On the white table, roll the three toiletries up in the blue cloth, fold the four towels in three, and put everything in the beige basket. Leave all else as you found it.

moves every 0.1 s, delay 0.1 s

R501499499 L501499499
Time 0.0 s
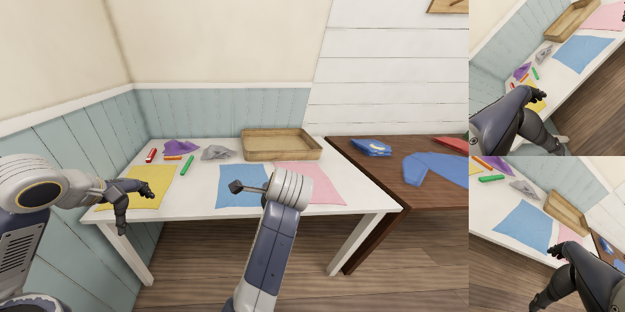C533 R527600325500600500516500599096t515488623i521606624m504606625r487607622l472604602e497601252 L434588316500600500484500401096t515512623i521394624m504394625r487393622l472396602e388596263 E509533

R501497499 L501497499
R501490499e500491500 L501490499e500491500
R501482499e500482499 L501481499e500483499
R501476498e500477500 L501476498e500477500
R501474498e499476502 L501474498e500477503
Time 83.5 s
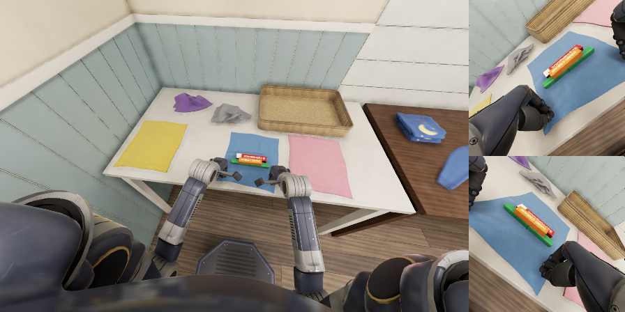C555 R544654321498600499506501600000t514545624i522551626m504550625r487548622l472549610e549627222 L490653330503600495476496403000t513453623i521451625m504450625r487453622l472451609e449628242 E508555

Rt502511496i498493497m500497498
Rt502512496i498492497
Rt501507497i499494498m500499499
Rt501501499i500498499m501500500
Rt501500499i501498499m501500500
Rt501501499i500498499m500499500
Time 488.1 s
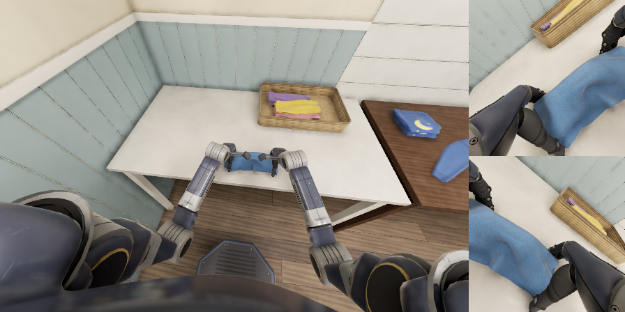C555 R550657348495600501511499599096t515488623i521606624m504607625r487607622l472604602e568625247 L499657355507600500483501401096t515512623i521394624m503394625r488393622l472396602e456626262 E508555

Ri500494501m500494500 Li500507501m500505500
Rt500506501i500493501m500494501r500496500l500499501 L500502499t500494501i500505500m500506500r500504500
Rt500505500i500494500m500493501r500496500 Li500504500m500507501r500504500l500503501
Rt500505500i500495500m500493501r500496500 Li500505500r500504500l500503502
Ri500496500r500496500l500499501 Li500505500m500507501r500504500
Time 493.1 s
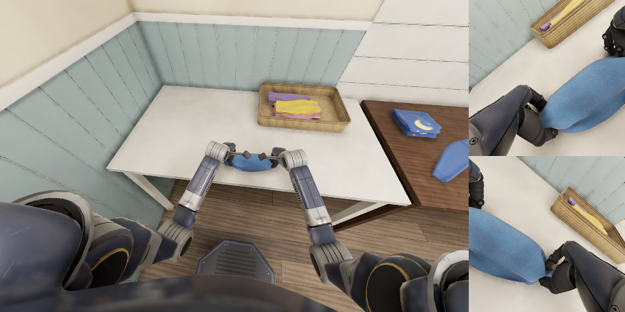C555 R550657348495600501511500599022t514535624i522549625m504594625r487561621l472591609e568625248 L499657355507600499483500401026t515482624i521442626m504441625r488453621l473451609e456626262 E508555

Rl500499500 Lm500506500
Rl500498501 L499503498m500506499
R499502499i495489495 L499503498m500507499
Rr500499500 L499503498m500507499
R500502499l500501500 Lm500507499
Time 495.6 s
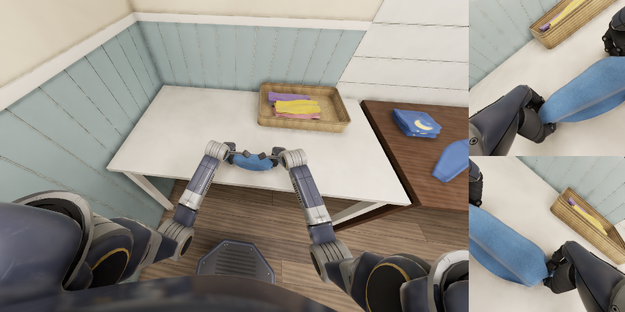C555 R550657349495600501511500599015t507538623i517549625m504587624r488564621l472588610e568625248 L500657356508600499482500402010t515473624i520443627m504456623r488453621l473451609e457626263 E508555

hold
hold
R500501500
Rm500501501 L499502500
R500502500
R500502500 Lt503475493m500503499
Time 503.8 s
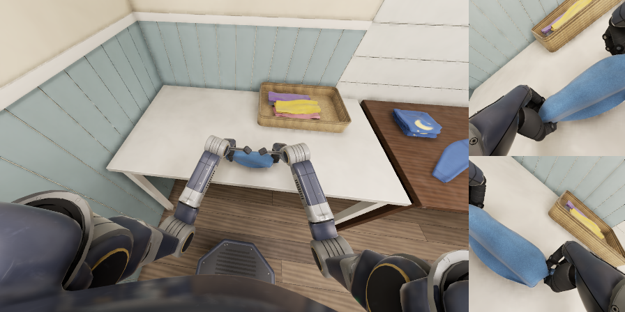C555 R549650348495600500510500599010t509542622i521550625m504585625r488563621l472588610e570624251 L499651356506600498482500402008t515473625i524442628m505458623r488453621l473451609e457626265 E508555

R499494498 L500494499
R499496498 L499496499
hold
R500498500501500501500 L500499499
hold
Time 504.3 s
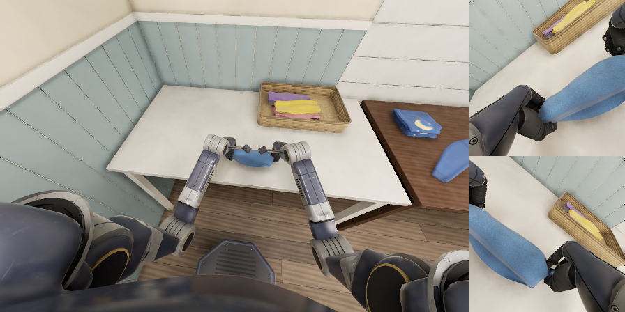C555 R549648348495600500510500599010t509542622i521549625m504585625r488563621l472588610e570624251 L499649356507600499482500402008t515473625i525442628m505458623r488453621l473451609e458626265 E508555

R500499499500500500500
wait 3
Rt509520492
hold
L499499498
hold
Rm500499500
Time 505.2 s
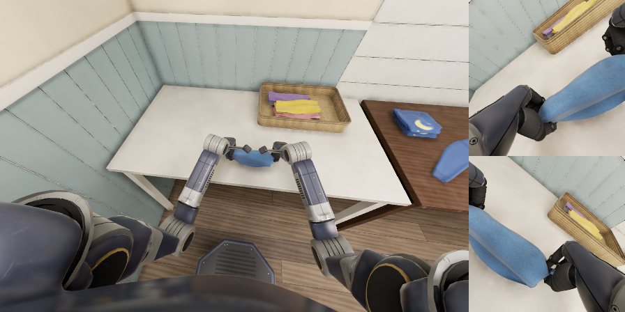C555 R549648348494600500510500599010t509543622i521550625m504585625r488563621l472588610e570624251 L499649356507600499482500402008t515473625i524442628m505458623r488453621l473451609e457626265 E508555

hold
Rt509520491r500499500
hold
hold
hold
hold
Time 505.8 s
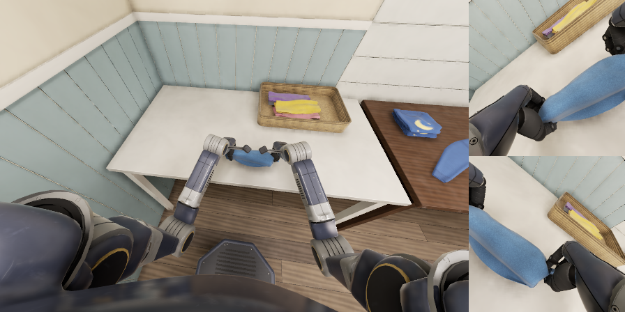C555 R549648348494600500510500599009t509543622i521550625m504584625r488562621l472588610e570624251 L499649356507600499482500402008t515473625i524442628m505458623r488453621l473451609e457626265 E508555

hold
hold
hold
hold
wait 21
R500494500 L500494500
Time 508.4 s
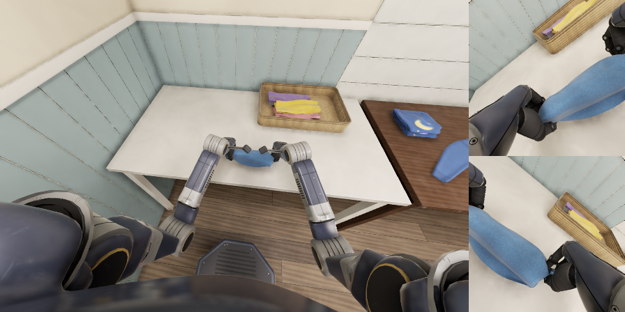C555 R549648348494600500510500599009t508543622i521550625m504584625r488562621l472588610e570624251 L499649356507600499482500402008t515473625i524442628m505458623r488453621l473451609e457626265 E508555

R500488501 L500488501499501500500
R500484502499501500500 L500484502
R501482503498501500500 L500481503499500501500
R501481503 L501480503498500501500
R500480503499500500500 L501479503
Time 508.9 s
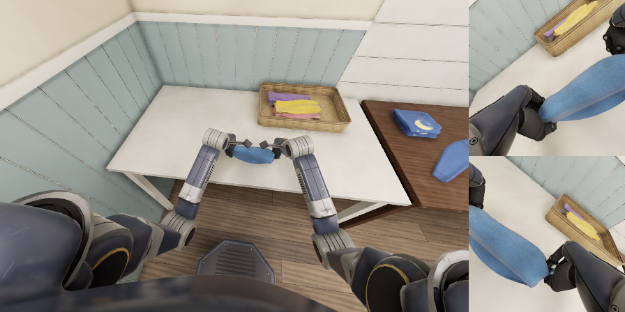C555 R549640350494600499511502599009t508543622i521550625m504584625r488562621l472588610e572622257 L500641357506600497483499402008t515473625i525442628m505458623r488453621l473451609e460624271 E508555

R500480504498500500500 L500479503498501500500
R500480504 L500480504
R500480505498500500500 L501480505498501501500
R501480505 L501481505
R501482505499500500500 L501482504499501500500
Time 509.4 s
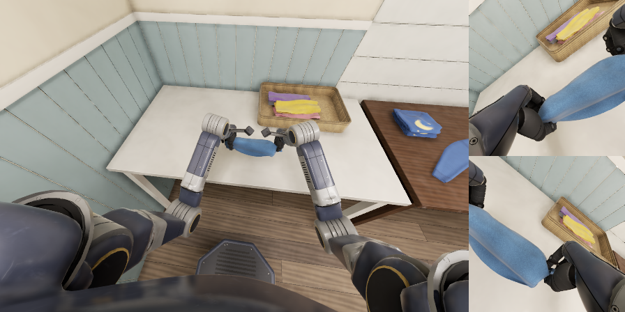C555 R549631352494600496511504599009t508543622i521550625m504584625r488562621l472588610e574618265 L500631359506600494482495402008t515473625i525442628m505458623r488453621l473451609e462621278 E508555

R501484505499500500500 L501484504499501500500
R500487504499500500500 L500487503499501500500
R500491503499500500500 L500491502
R500495501 L500495501
hold
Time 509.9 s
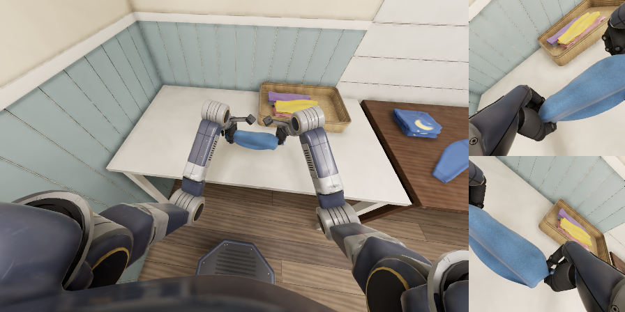C555 R550623355494600494511507599009t508543622i521550625m504584625r488562621l472588610e576613272 L501624362505600492482493402008t515473625i524442628m505458623r488453621l473451609e465617284 E508555

hold
hold
hold
hold
hold
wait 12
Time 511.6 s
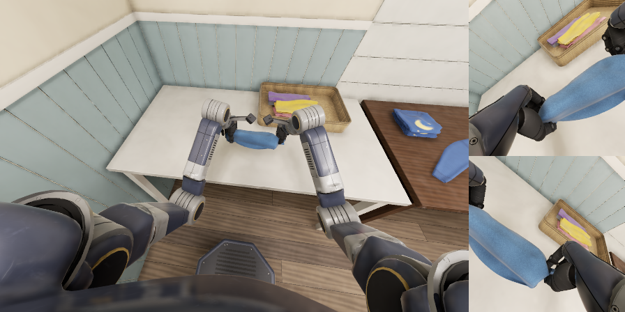C555 R550623355494600494511507599009t508543622i521550625m504584625r488562621l472588610e575613272 L501624362505600492482493402008t515473625i524442628m505458623r488453621l473451609e465617284 E508555

hold
hold
hold
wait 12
B501499500
B503497500
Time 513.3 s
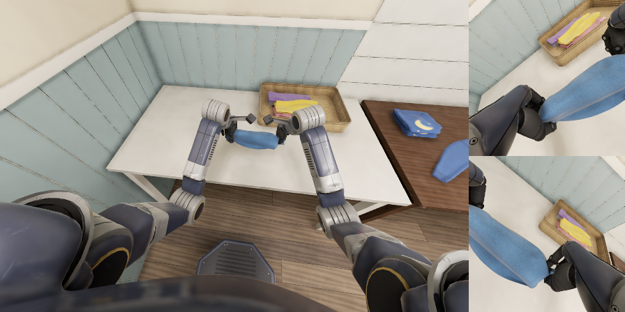C555 R550623355494600494511507599009t508543622i521550625m504584625r488562621l472588610e576613272 L501624362505600492482493402008t515473625i524442628m505458623r488453621l473451609e465617284 E508555

B504496500
B504496500
B505495500
B505494500
B506494500
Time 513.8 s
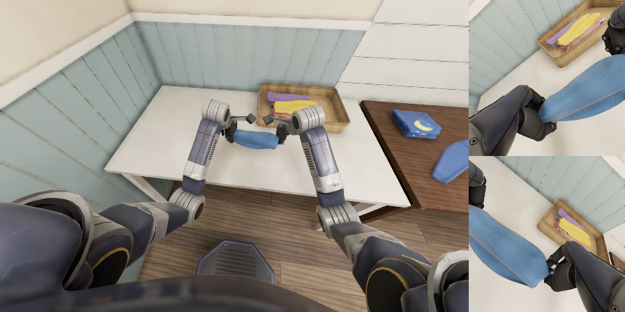C555 R550623355494600494511507599009t508543622i521550625m504584625r488562621l472588610e576613272 L501624362505600492482493402008t515473625i524442628m505458623r488453621l473451609e465617284 E508555

L500499498 B506494500
B506493500
B507493500
B507493500
B507493500
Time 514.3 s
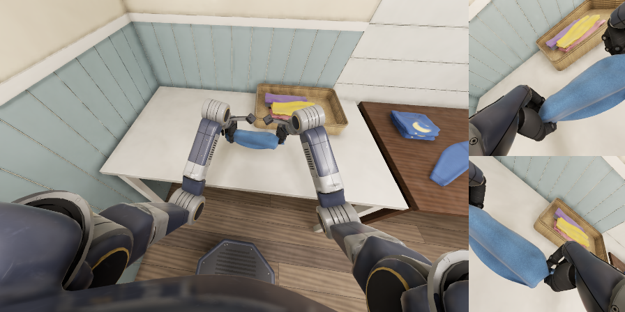C555 R550623355494600494511507599009t508543622i521550625m504584625r488562621l472588610e576613272 L501624362505600492482493402008t515473625i524442628m505458623r488453621l473451609e465617284 E508555

B507492501
B507492501
B507493500
B507494499
B507494500
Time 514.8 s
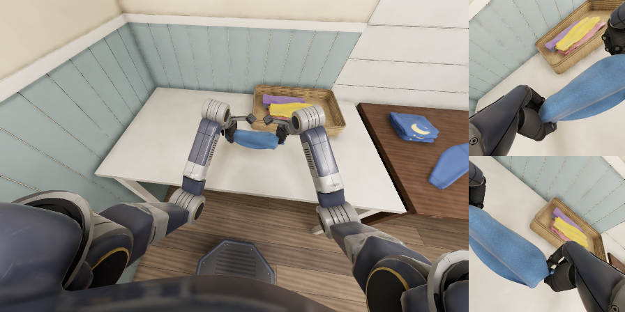C555 R550623355494600494511507599009t508543622i521550625m504584625r488562621l472588610e575613272 L500624362505600492482493402008t515473625i524442628m505458623r488453621l473451609e465617284 E508555

B506494500
B505494500
B505494500
B505495500
B504496500
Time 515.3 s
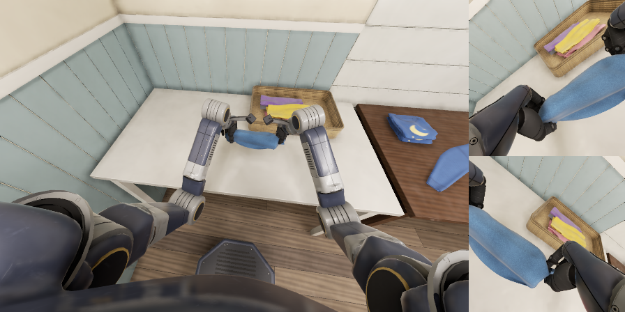C555 R550623355494600494511507599009t508543622i521550625m504584625r488562621l472588610e576613272 L501624362505600492482493402008t515473625i524442628m505458623r488453621l473451609e465617284 E508555

hold
B502498500
hold
hold
hold
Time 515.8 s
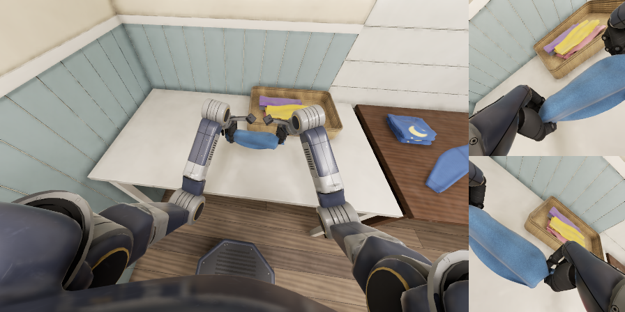C555 R550623355494600494511507599009t508543622i521550625m504584625r488562621l472588610e576613272 L501624362505600492482493402008t515473625i524442628m505458623r488453621l473451609e465617284 E508555

B501499500
B502498500
B503497500
B504496500
B504495501
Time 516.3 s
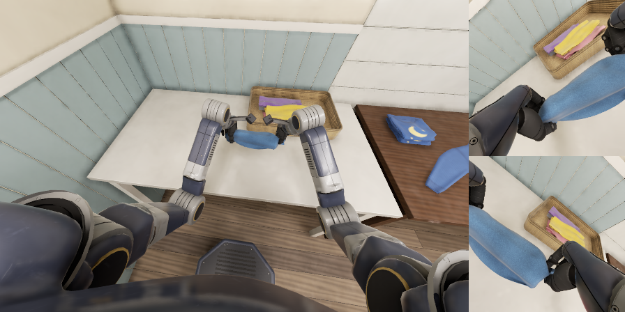C555 R550623355494600494511507599009t508543622i521550625m504584625r488562621l472588610e576613272 L501624362505600492482493402008t515473625i524442628m505458623r488453621l473451609e465617285 E508555

B505495501
B505495500
B506494500
B506493500
B507493500
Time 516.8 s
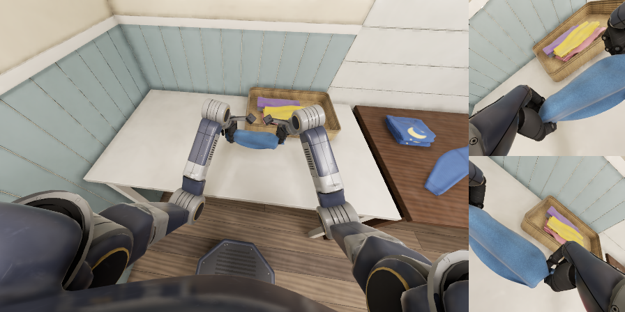C555 R550623355494600494511507599009t508543622i521550625m504584625r488562621l472588610e576613272 L501624362505600492482493402008t515473625i524442628m505458623r488453621l473451609e465617284 E508555

B507493500
B507493500
B507493500
B507493500
B507493500
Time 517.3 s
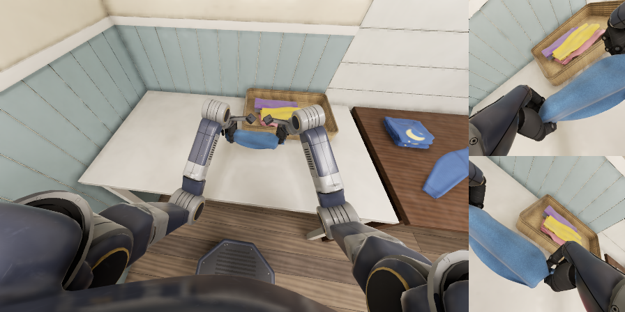C555 R550623355494600494511507599009t508543622i521550625m504584625r488562621l472588610e576613272 L501624362505600492482493402008t515473625i524442628m505458623r488453621l473451609e465617284 E508555

B507493500
B506493500
B506493500
B506494500
B505495500
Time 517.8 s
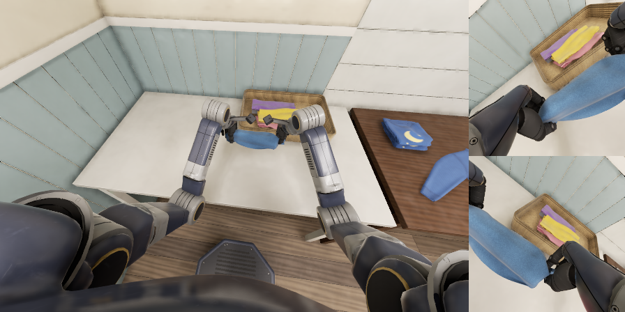C555 R550623355494600494511507599009t508543622i521550625m504584625r488562621l472588610e576613272 L501624362505600492482493402008t515473625i524442628m505458623r488453621l473451609e465617284 E508555

B504496500
B504496500
B503497500
B502497500
B502498500
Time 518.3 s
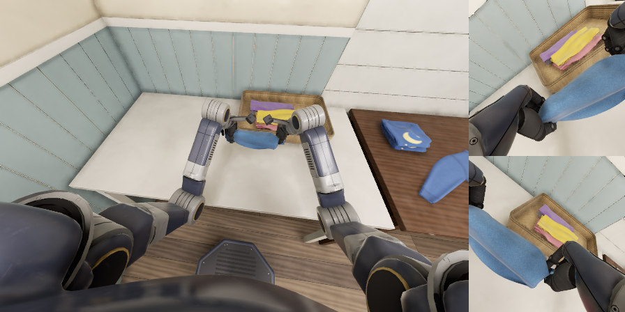C555 R550623355494600494511507599009t508543622i521550625m504584625r488562621l472588610e576613272 L500624362505600492482493402008t515473625i524442628m505458623r488453621l473451609e465617284 E508555

hold
hold
B501499500
B502498500
B502497500
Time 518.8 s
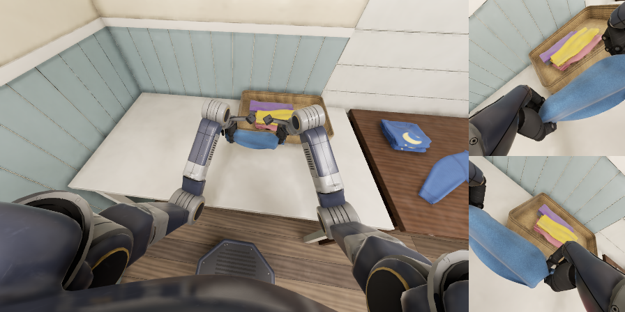C555 R550623355494600494511507599009t508543622i521550625m504584625r488562621l472588610e576613272 L501624362505600492482493402008t515473625i524442628m505458623r488453621l473451609e465617284 E508555

B503497500
B504496500
B505495500
B505495501
B506494500
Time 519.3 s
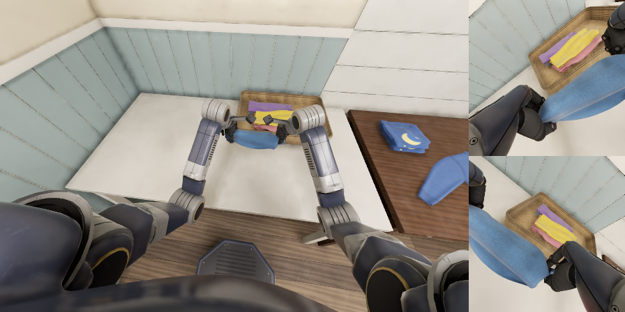C555 R550623355494600494511507599009t508543622i521550625m504584625r488562621l472588610e576613272 L501624362505600492482493402008t515473625i524442628m505458623r488453621l473451609e465617284 E508555

B506493500
B506493500
B507493500
B507493500
B507493500
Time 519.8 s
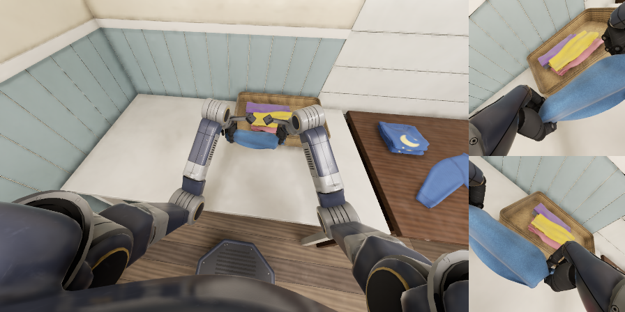C555 R550623355494600494511507599009t508543622i521550625m504584625r488562621l472588610e576613272 L501624362505600492482493402008t515473625i524442628m505458623r488453621l473451609e465617285 E508555

B507493500
B507493500
B507493500
B507493500
B506493501
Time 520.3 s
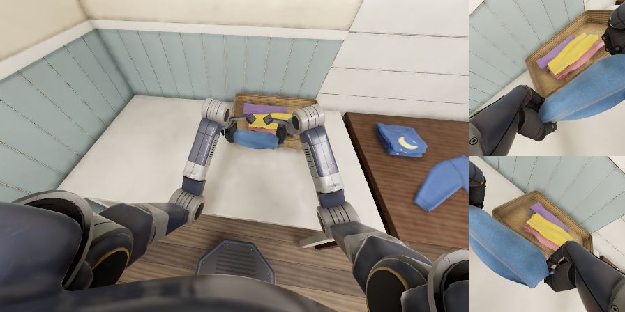C555 R550623355494600494511507599009t508543622i521550625m504584625r488562621l472588610e575613272 L501624362505600492482493402008t515473625i524442628m505458623r488453621l473451609e465617284 E508555

B506494501
B506495500
B505495499
B504496500
B503497500
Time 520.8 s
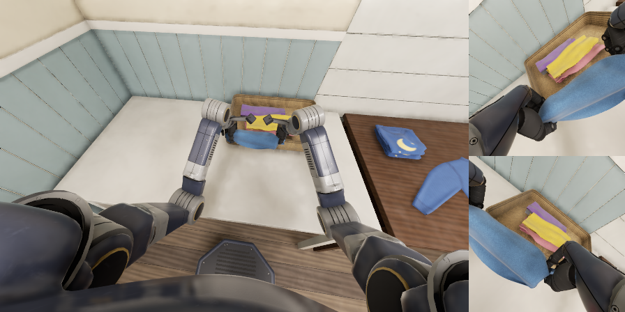C555 R550623355494600494511507599009t508543622i521550625m504584625r488562621l472588610e576613272 L501624362505600492482493402008t515473625i524442628m505458623r488453621l473451609e465617284 E508555

B502497500
hold
B501499500
hold
B501499500
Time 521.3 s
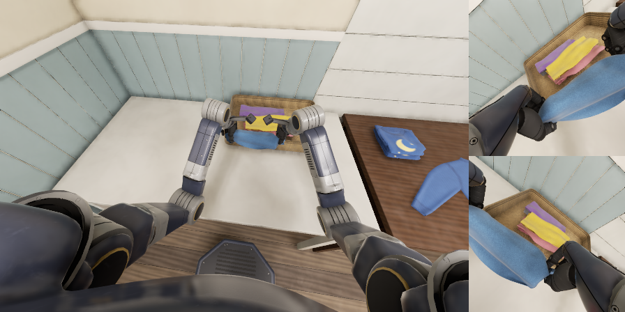C555 R550623355494600494511507599009t508543622i521550625m504584625r488562621l472588610e575613272 L500624362505600492482493402008t515473625i524442628m505458623r488453621l473451609e465617284 E508555

B502498500
B502498500
B503497500
B504496500
B505495500
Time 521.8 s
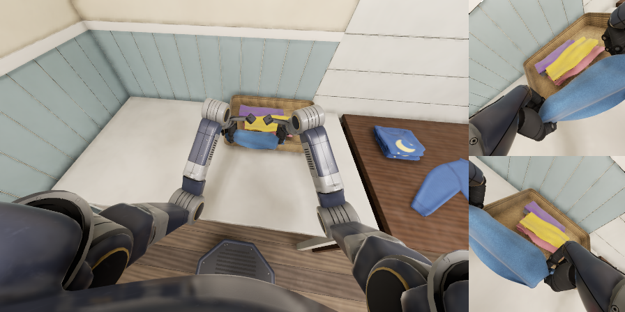C555 R550623355494600494511507599009t508543622i521550625m504584625r488562621l472588610e576613272 L501624362505600492482493402008t515473625i524442628m505458623r488453621l473451609e465617284 E508555

B505495500
B506494501
B506493501
B506493500
B507493500
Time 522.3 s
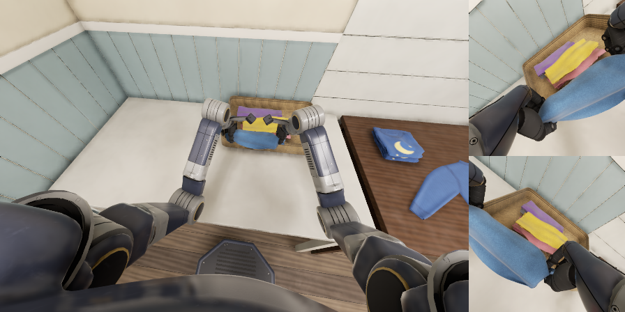C555 R550623355494600494511507599009t508543622i521550625m504584625r488562621l472588610e576613272 L501624362505600492482493402008t515473625i524442628m505458623r488453621l473451609e465617284 E508555

B507493500
B507493500
B507493500
B507493500
B507493500
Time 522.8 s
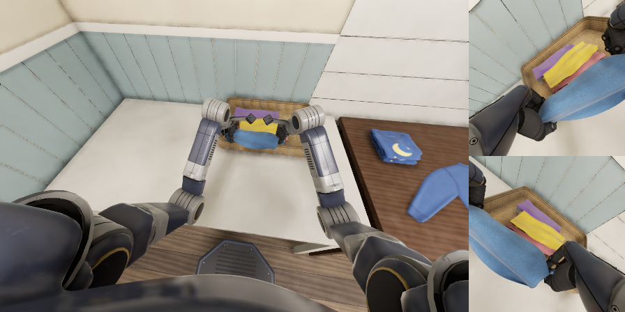C555 R550623355494600494511507599009t508543622i521550625m504584625r488562621l472588610e575613272 L501624362505600492482493402008t515473625i524442628m505458623r488453621l473451609e465617284 E508555

B507493500
B506493500
B506494500
B505495500
B504495500
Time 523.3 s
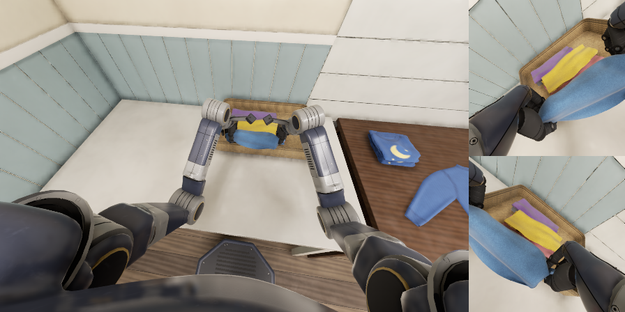C555 R550623355494600494511507599009t508543622i521550625m504584625r488562621l472588610e575613272 L500624362505600492482493402008t515473625i524442628m505458623r488453621l473451609e465617284 E508555

B504496500
B504497500
B502498500
B501498500
hold
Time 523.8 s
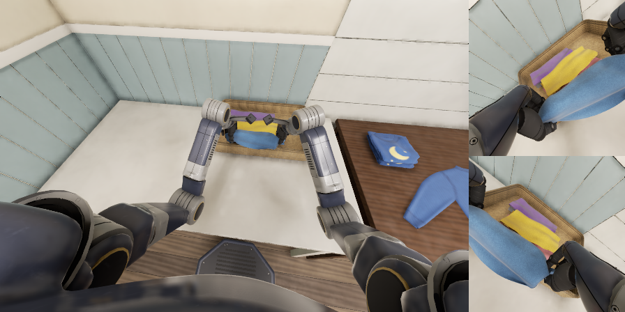C555 R550623355494600494511507599009t508543622i521550625m504584625r488562621l472588610e575613271 L500624362505600492482493402008t515473625i524442628m505458623r488453621l473451609e465617284 E508555

hold
B501499500
B502498500
B503497500
B503497500
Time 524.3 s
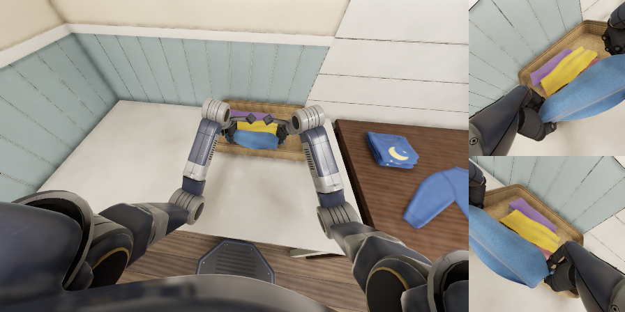C555 R550623355494600494511507599009t508543622i521550625m504584625r488562621l472588610e576613272 L501624362505600492482493402008t515473625i524442628m505458623r488453621l473451609e465617284 E508555

B504496500
B505495500
B506495500
B506494500
B506493500
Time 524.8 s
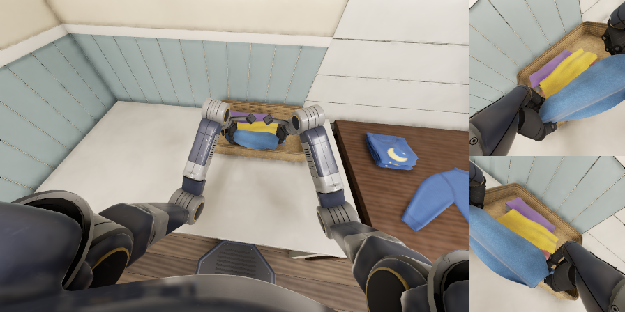C555 R550623355494600494511507599009t508543622i521550625m504584625r488562621l472588610e576613272 L501624362505600492482493402008t515473625i524442628m505458623r488453621l473451609e465617285 E508555

B506493501
B507493501
B507493500
B507493500
B507493500
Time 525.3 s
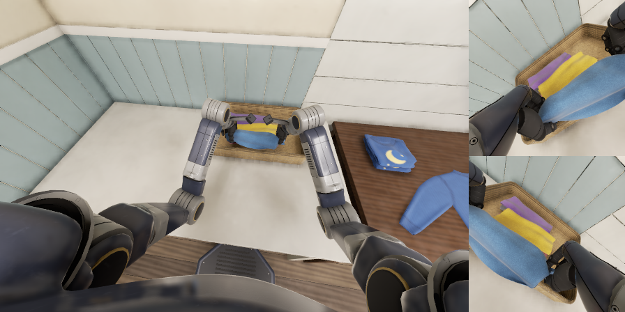C555 R550623355494600494511507599009t508543622i521550625m504584625r488562621l472588610e575613272 L501624362505600492482493402008t515473625i524442628m505458623r488453621l473451609e465617284 E508555

B507493500
B507493500
B507493500
B506493500
B505494500
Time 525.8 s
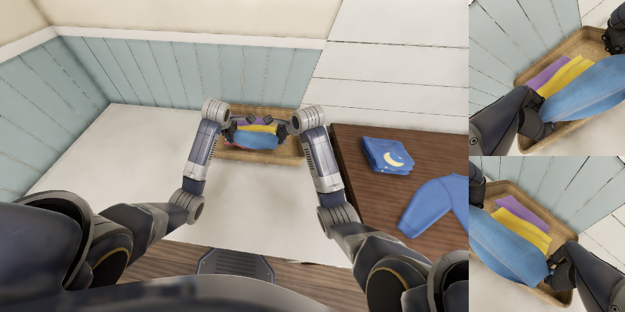C555 R550623355494600494511507599009t508543622i521550625m504584625r488562621l472588610e575613272 L501624362505600492482493402008t515473625i524442628m505458623r488453621l473451609e465617284 E508555

B505495500
B505496500
B504496500
B503497500
B502498500
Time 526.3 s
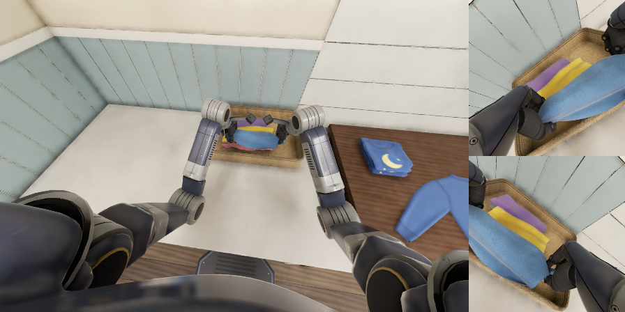C555 R550623355494600494511507599009t508543622i521550625m504584625r488562621l472588610e576613272 L501624362505600492482493402008t515473625i524442628m505458623r488453621l473451609e465617284 E508555

hold
hold
B501499500
B502497500
B503496500
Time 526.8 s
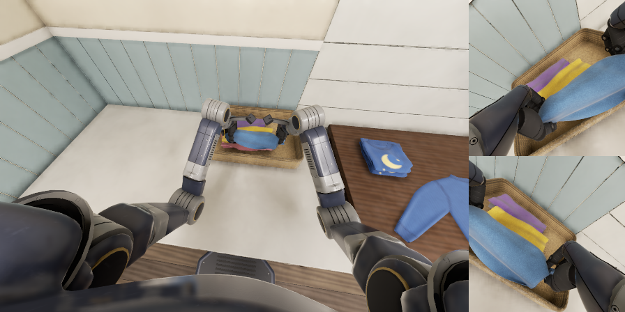C555 R550623355494600494511507599009t508543622i521550625m504584625r488562621l472588610e576613272 L501624362505600492482493402008t515473625i524442628m505458623r488453621l473451609e465617284 E508555

B505495500
B506494500
B506494500
B507494500
B507493500
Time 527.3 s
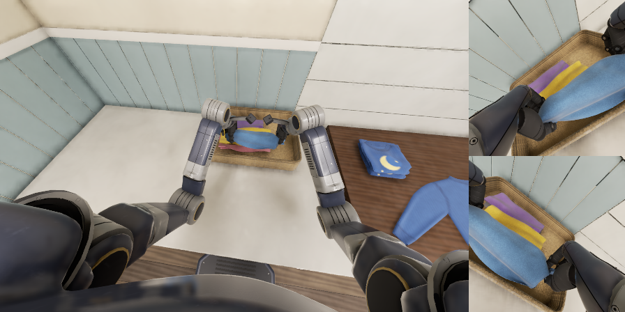C555 R550623355494600494511507599009t508543622i521550625m504584625r488562621l472588610e576613272 L501624362505600492482493402008t515473625i524442628m505458623r488453621l473451609e465617285 E508555

B506493501
B505495500
B504496500
B503497500
hold
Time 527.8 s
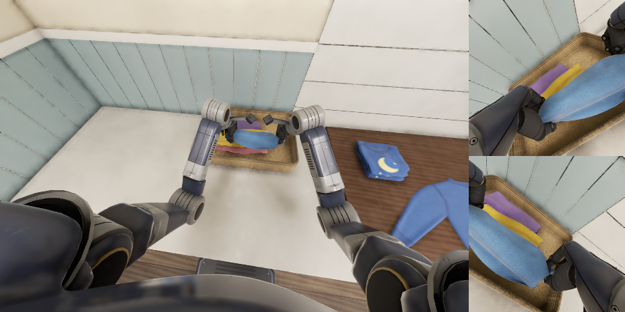C555 R550623355494600494511507599009t508543622i521550625m504584625r488562621l472588610e575613271 L500624362505600492482493402008t515473625i524442628m505458623r488453621l473451609e464617284 E508555

hold
hold
hold
hold
hold
